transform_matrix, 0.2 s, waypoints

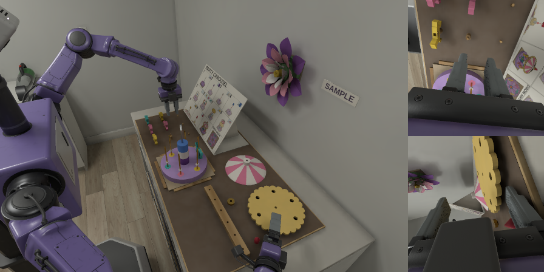R 643 -440 69, 73 66 -18, -13 -12 -98, 94. L 556 193 171, 0 -1 -100, 100 -8 1, 30. Camera 280 -686 755, 35 70 -63, 89 -45 -1
right matrix: 0.671 -0.130 0.730 0.643 -0.742 -0.121 0.660 -0.440 0.003 -0.984 -0.178 0.069; gripper: 0.094
left matrix: 0.076 0.997 0.005 0.556 0.997 -0.076 -0.007 0.193 -0.007 0.005 -1.000 0.171; gripper: 0.030

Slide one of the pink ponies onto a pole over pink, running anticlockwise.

right matrix: 0.670 -0.131 0.731 0.643 -0.742 -0.123 0.659 -0.440 0.004 -0.984 -0.179 0.069
left matrix: 0.068 0.998 0.001 0.546 0.998 -0.068 0.001 0.256 0.001 0.001 -1.000 0.133
